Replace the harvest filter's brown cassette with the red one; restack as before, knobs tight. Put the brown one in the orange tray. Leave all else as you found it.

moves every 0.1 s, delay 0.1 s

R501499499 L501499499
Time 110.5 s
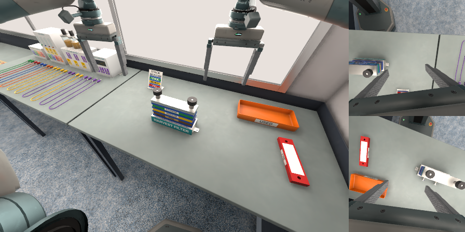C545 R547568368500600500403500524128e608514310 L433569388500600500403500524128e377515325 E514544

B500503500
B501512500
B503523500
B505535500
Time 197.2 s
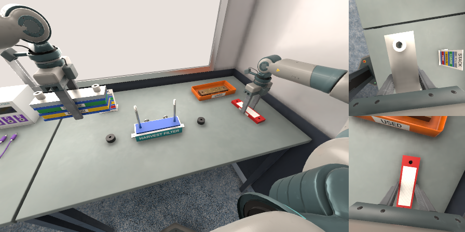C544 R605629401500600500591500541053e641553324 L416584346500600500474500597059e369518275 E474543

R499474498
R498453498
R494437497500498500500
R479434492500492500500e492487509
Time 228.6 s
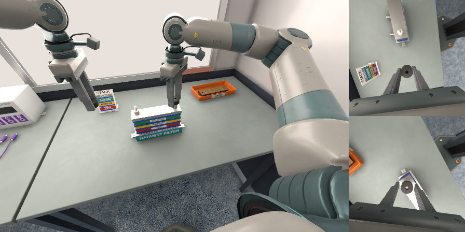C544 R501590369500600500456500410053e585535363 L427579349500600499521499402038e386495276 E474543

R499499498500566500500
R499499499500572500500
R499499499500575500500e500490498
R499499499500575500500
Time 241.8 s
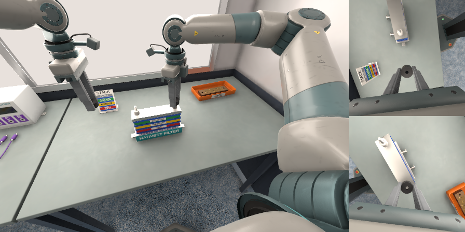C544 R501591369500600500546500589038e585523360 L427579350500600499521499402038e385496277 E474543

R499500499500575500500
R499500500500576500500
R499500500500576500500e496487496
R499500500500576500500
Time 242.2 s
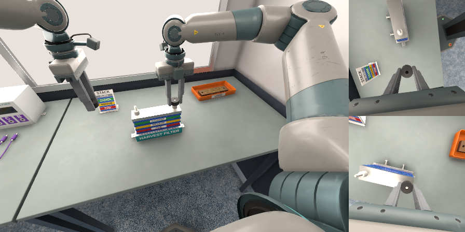C544 R501591369500600500597500525038e585519359 L427579350500600499521499402038e385496277 E474543

R499500499501576500500
R499500499501576500500
R499500499501577500500e495486496
R499500499501573500491
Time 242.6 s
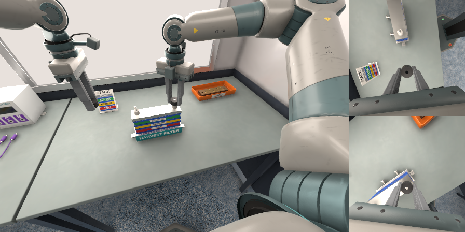C544 R501591370500600500583500444036e585514357 L427579350500600499521499402038e385496276 E474543

R499500499501554500500
R499500499500531500500
R499500499500514500500
R499500499500507500500
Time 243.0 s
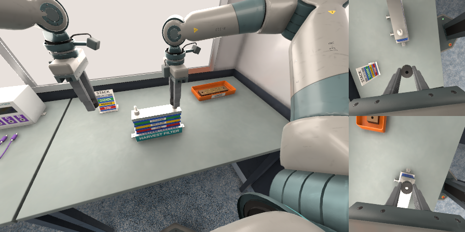C544 R501591370500600500531500405036e584511356 L427579350500600499521499402038e385496276 E474543

R500499499500498500500
hold
hold
hold
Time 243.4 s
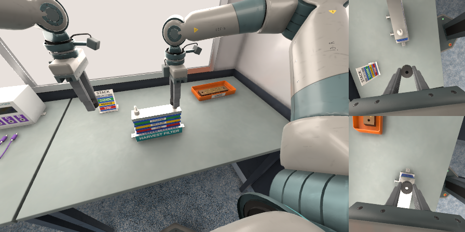C544 R501591369500600500530500404036e584511356 L427579350500600499521499402038e386496276 E474543

hold
R499499499500498500534
hold
hold
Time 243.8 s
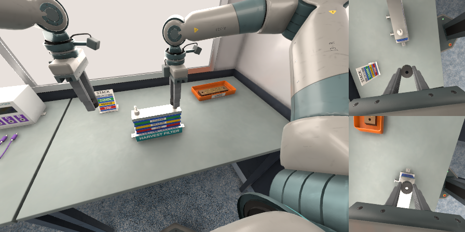C544 R501591370500600500531500405051e584511356 L427579349500600499521499402038e386496276 E474543

R500496498 L502499499
R500485498 L511499501
R502473499500499500506 L525499505
R513464502500495500500 L544499511
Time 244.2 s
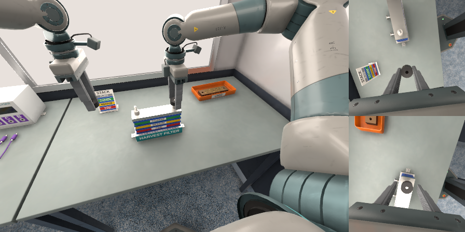C544 R501589369500600500532500405076e585510355 L429579350500600499521499402038e388495278 E474543

R528463506500488500510 L561500515e543500531
R547472511500480500500 L572500518e552500534
R562482515500474500510 L574500518e555502534
R569490517500471500500 L560504515501501500500e544506528
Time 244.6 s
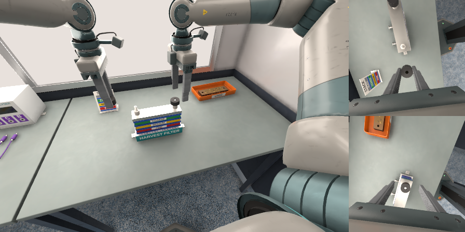C544 R511578372499600500545500411096e596511351 L448579355500600499521499402038e403495288 E474543

R568493516500471499504 L541507510e531507520
R555495513501475499500 L521507504
R540496508501481499500
R523497504 L502501499500500499500
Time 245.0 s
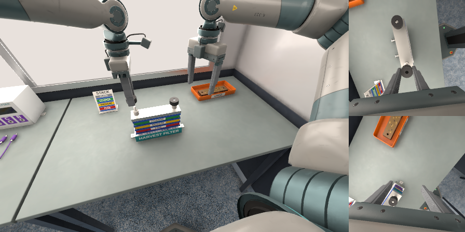C544 R531576377499600499570500429100e610518345 L460581359499600500520500402038e409496292 E474543

R511498502500495499500
hold
hold
hold
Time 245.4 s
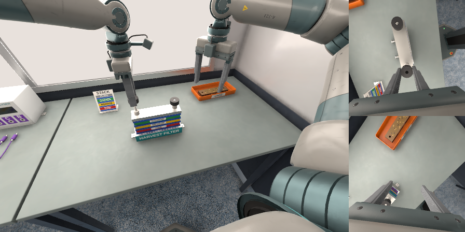C544 R535576379500600500575500434100e612519344 L461581359500600499520499402038e410496293 E474543

hold
L499499498
L499501497
L499503497
L499505497
L499505498
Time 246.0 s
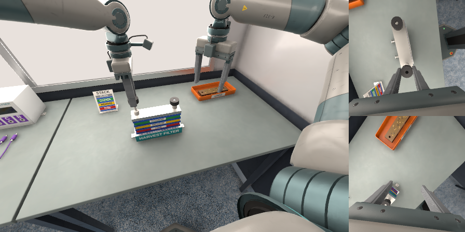C544 R535576379500600499575500434100e612519345 L461582359500600499520499402038e410496292 E474543

L500505498
L500505499
L500506499
L500506499
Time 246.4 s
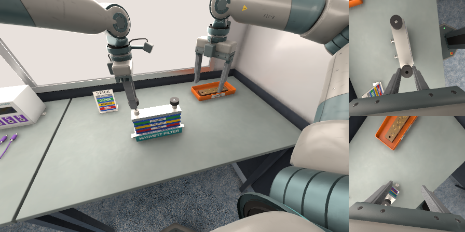C544 R535576379500600500575500434100e612519345 L461584358500600499520499402038e409498293 E474543

L499506498
L499505498
L499505498
L499506498
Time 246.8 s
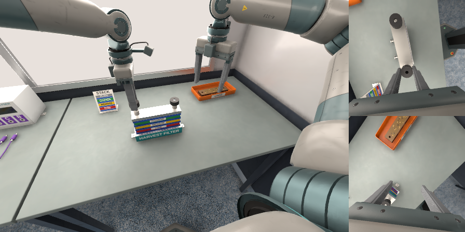C544 R535576379500600499575500434100e612519344 L461586358500600499520499402038e409498293 E474543

L500506498
L500506498
L500506498
L499505498
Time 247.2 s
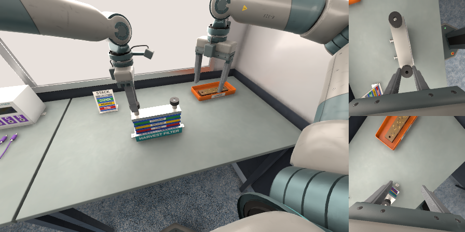C544 R535576379500600499575500434100e612519344 L461588358500600500520500402038e409499294 E474543

hold
hold
L499500498500525500500e497509504
L499499498500549500500
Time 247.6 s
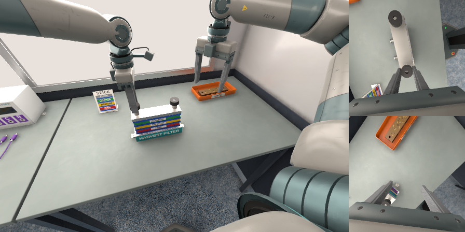C544 R535576379500600500575500434100e612519345 L461589359500600500519500402038e408500294 E474543

L499499498500569500500
L499499498500576500500e487525509
L499499498500578500500
L499499498500579500500e490524508
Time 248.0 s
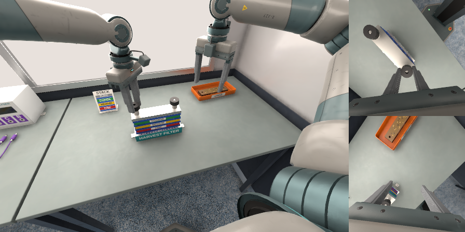C544 R535576379500600499575500434100e612519344 L461589358500600500449500414038e404507296 E474543

L499499498500579500500
L499499498500579500500e492523507
L499499498500579500500
L499499498500579500500e494521506
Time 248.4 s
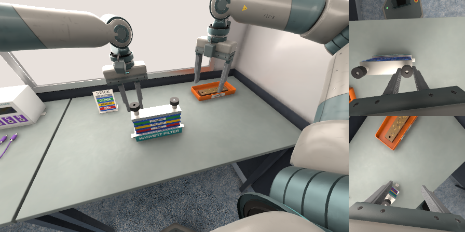C544 R535576379500600499575500434100e612519344 L461589358499600500401499485038e401514298 E474543

L499499498500579499500
L499499498500579499500e495519505
L499499498500578499500
L499499498500577499500
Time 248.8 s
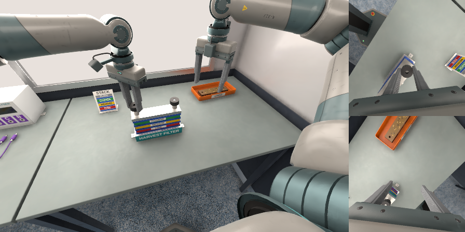C544 R535576379500600499575500434100e612519344 L461590358499600500426499567038e399520300 E474543

L499499498500576499500e496518504
L499500498500575499500
L499500498500575499500e498515504
L499500498500575500500
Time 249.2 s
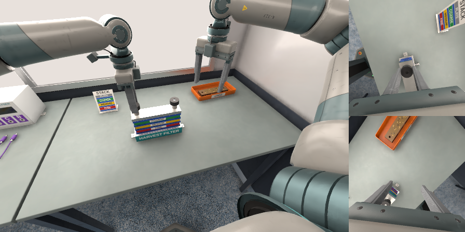C544 R535576379500600499575500434100e612519344 L461590358500600500502500600038e397525301 E474543

L499500498500576500500
L499500498500576500500e501513504
L499500498500575500500
L499500498500575500500
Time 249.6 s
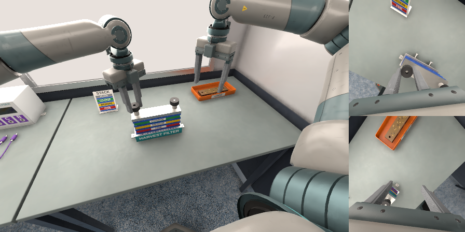C544 R535576379500600499575500434100e612519344 L461590358500600500569500572038e397529302 E474543

L499500498500575500500e500514503
L499500498500575500500
L499500498500566500500e502509503
L499500498500546499500
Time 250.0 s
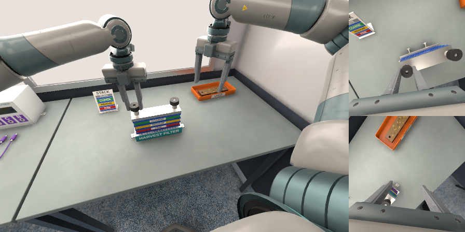C544 R535576379500600500575500434100e612519344 L461590359500600500599500487038e397533303 E474543

L499500498500514500515e502491499
L499500498500477500500e501482496
L499500498500449500500
L500499499500433499500e501484496
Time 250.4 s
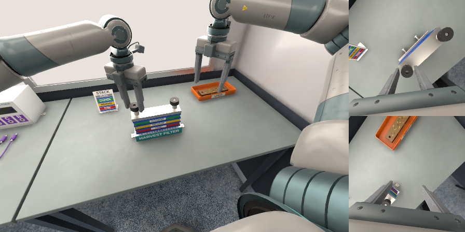C544 R535576379500600500575500434100e612519344 L461590358500600500595500469053e397531302 E474543

L501499499500428499500
L500498499500427500500e503486497
L500498498500428500500e503494500
L500498498500428500500
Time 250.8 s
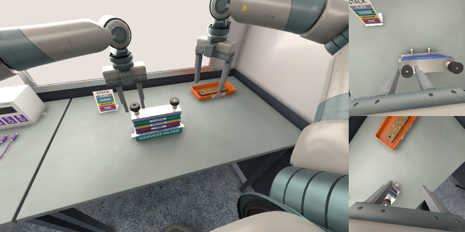C544 R535576379500600499575500434100e612519344 L461590359501600500590500543053e397526301 E474543

L500499498500427500500e503493499
L499499499500426500500
L499499499500425500500e506485498
L499499499500424500500
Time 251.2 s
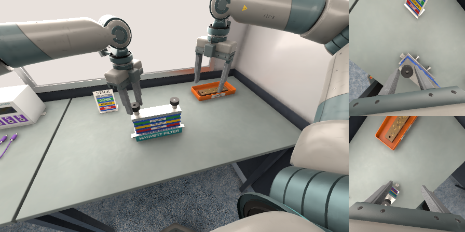C544 R535576379500600499575500434100e612519344 L461590358500600500520500598053e398522300 E474543

L500498499500424500500e507484498
L500499498499424500500
L500498499500423500500e509482497
L499499498500421500500
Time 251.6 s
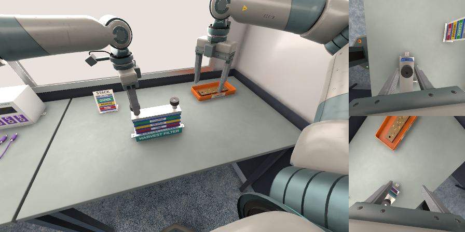C544 R535576379500600500575500434100e612519345 L461590359500600500448499585053e399518299 E474543

L499499498500420500500e510480496
L499499498500420500500
L500498499500421500500e512481496
L500499499500421500500e513480495
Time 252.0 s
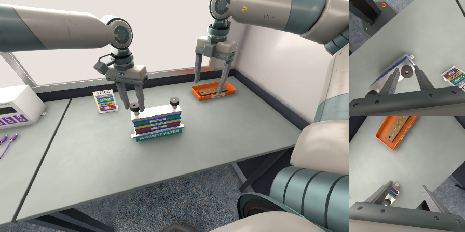C544 R535576379500600499575500434100e612519345 L461590358499600500400499502053e403510297 E474543

L500499499500421500500
L499498498500421500500e515478494
L499498498500420500500
L500498498500420500500e519477494
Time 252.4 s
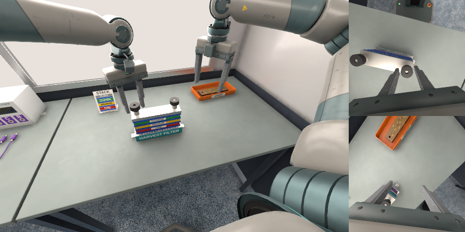C544 R535576379500600499575500434100e612519345 L461590358499600499427499432053e406504296 E474543

L500499499500421500500
L500499499500436500500e518482495
L499499499500460500500
hold
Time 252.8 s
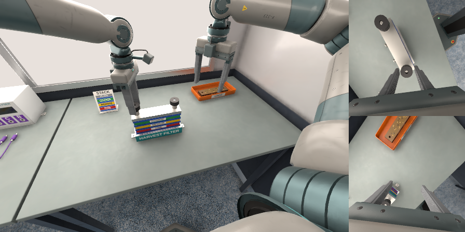C544 R535576379500600500575500434100e612519345 L461590358500600499504499400053e412496293 E474543

hold
hold
hold
L500499498501525500476
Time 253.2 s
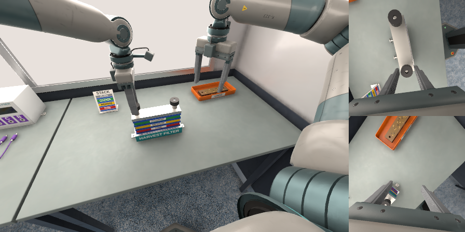C544 R535576379500600499575500434100e612519345 L461590358500600499520499402053e414495293 E474543

L500499498501550500500e487518507
L500500498500569499500
L499500498500576499500e483526509
L499500498500578499500
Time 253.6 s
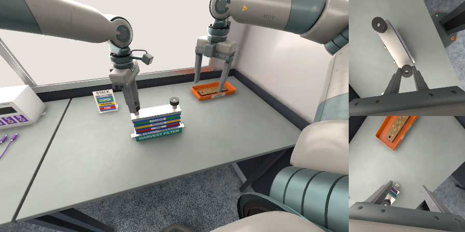C544 R535576379500600499575500434100e612519344 L461589358499600499469499405036e408500294 E474543

L499500498500579500490e485526509
L499500498500579500500
L499500498500579499500e487525508
L499500498500579499500
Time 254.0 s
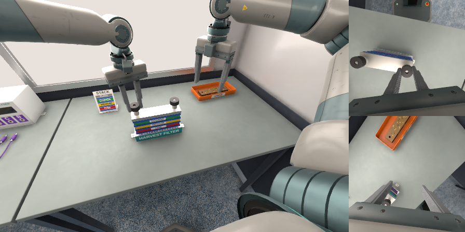C544 R535576379500600500575500434100e612519344 L461590358499600500411499454036e405506296 E474543

L499500498500579500500e491524507
L499500498500579500500
L499500498500579499500e493522506
L499500498500579499500
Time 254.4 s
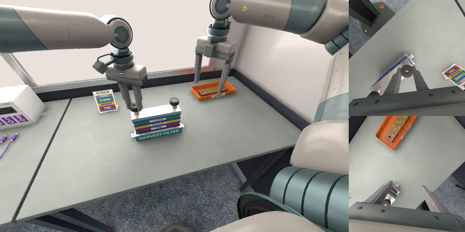C544 R535576379500600499575500434100e612519344 L461590359499600500413499549036e400515299 E474543

L499500498500579500500e495521506
L499500498500578500500
L499500498500577500500e496519505
L499500498500576500500
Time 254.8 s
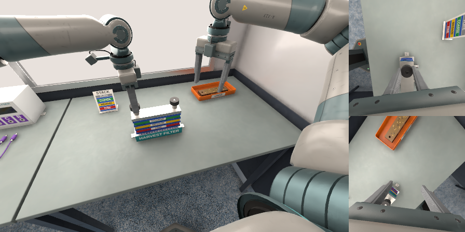C544 R535576379500600500575500434100e612519344 L461590359500600501483499599036e398521300 E474543

L499500498500575500500e498516504
L499500498500575500500
L499500498500575500500e499515504
L499501498500575500500
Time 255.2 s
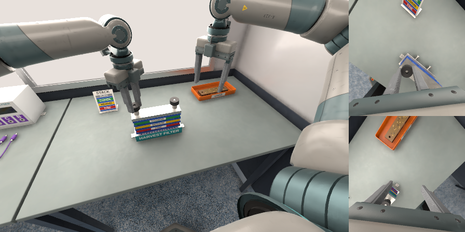C544 R535576379500600499575500434100e612519344 L461590358500600500562500578036e397526301 E474543

L499501498500575500500e500514504
L499501498500576500500
L499501498500576500500e501513504
L499501498500564500500
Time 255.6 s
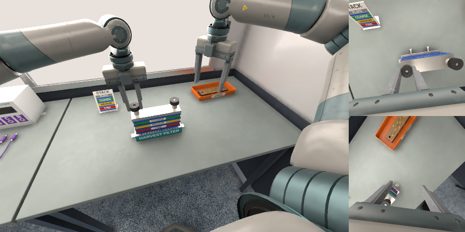C544 R535576379500600500575500434100e612519344 L461590359500600500600500505036e397530302 E474543

L499501498500543500500
L499501498500510500517
L499500498500474500500e501497500
L500500498500447500500
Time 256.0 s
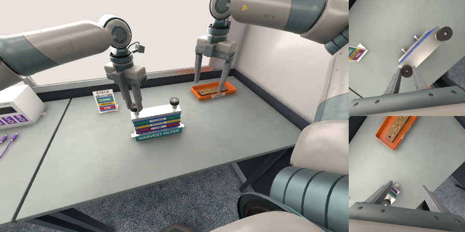C544 R535576379500600500575500434100e612519344 L461590358500600500593500462045e397532302 E474543

L500498499500432500500e502489498
L500499499500427500500
L500499499500425500500e503488498
L500499499500424500500
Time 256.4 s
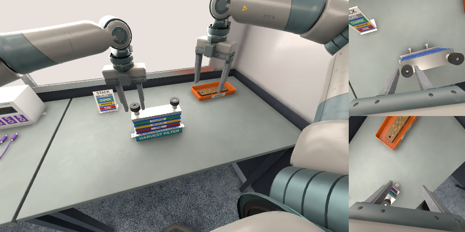C544 R535576379500600499575500434100e612519344 L461590358500600500593500536053e397528302 E474543

L499498499500424500500e503486497
L500499498500424500500
L500498498500424500500e504485497
L500499498500424500500
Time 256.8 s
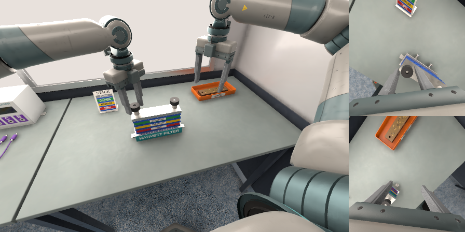C544 R535576379500600499575500434100e612519344 L461590359500600500534500594053e398523300 E474543

L499499499500425500500e505485497
L499499499500425500500
L499499499500423500500e507483497
L500498499500422500500
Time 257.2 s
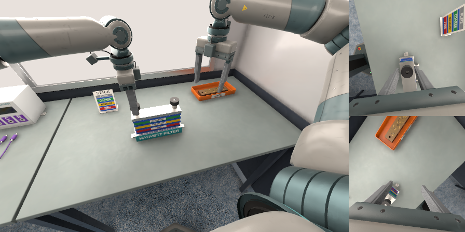C544 R535576379500600500575500434100e612519345 L461590358500600500462500592053e399519300 E474543

L500498498500421500500e509482497
L500498498500421500500
L499499498500420500500e511481496
L499499498500420500500
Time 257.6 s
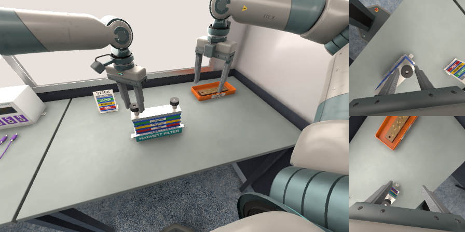C544 R535576379500600499575500434100e612519345 L461590358499600500402499519053e402512298 E474543

L500499499500420500500e513479495
L500499499500421500500
L500498499500421500500e516478495
L500499498500421500500
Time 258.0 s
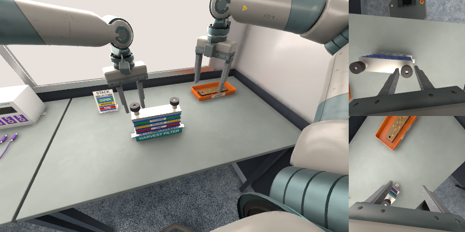C544 R535576379500600500575500434100e612519345 L461590358499600500417499444053e405506296 E474543

L500498499500421500500e519477493
L500499499500423500500
L499498499500443500500
L499499498500467500500
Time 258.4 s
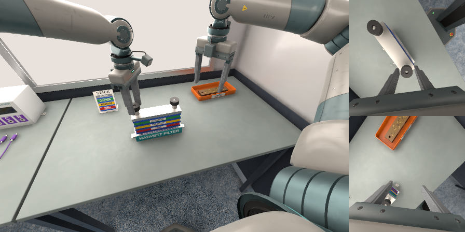C544 R535576379500600499575500434100e612519345 L461590358500600499491499400053e411498294 E474543

hold
hold
hold
hold
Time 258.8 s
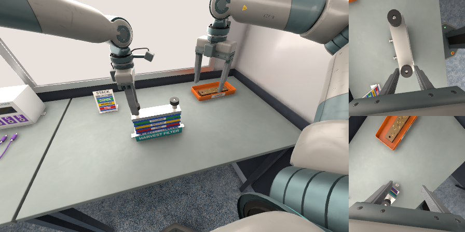C544 R535576379500600500575500434100e612519345 L461590358500600499520499402053e412496293 E474543

L500499499501525500476e495508504
L500499499501549500500
L499499499501569499500e484523509
L499499498500576499500
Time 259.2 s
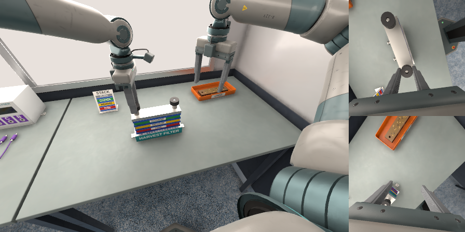C544 R535576379500600499575500434100e612519344 L461590358500600499490499401039e409499294 E474543

L499499498500578499500e484526509
L499500498501579500500
L499500498501579499500e487525508
L499500498500579499500
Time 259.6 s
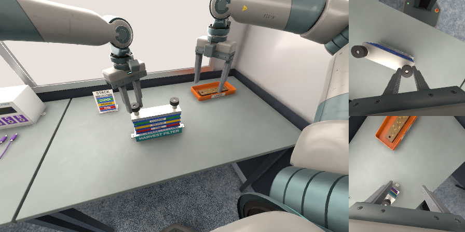C544 R535576379500600500575500434100e612519344 L461590358499600500424499435038e405505296 E474543

L499500498500579499500
L499500498500579499500e490524507
L499500498500579499500
L499500498500579499500
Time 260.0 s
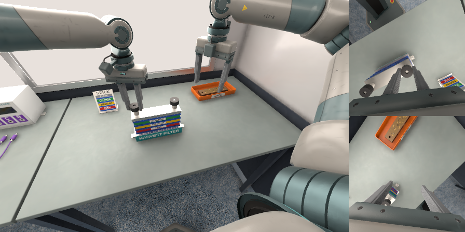C544 R535576379500600500575500434100e612519344 L461590358499600500404499529038e401514298 E474543

L499500498500579499500e494522506
L499500498500579499500
L499500498500578499500e496519505
L499500498500576499500
